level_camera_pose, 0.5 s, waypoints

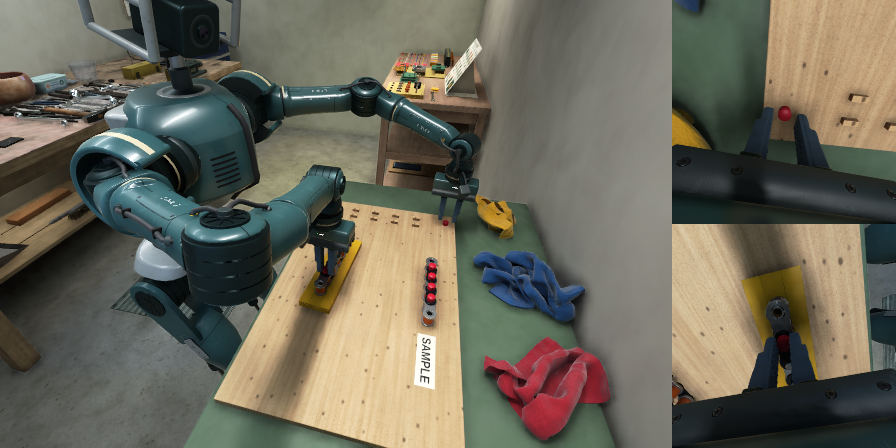R -17 516 545, 0 100 -1, -94 0 34, 15. L 321 549 788, 0 100 0, -94 0 34, 26. Base. Camera 1444, 1 59 81, 100 -1 0
R496629386500600499406500534015 L580637447500600500406500534026 B500500500

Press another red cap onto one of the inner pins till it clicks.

R496628386500600499406500534000 L580641447
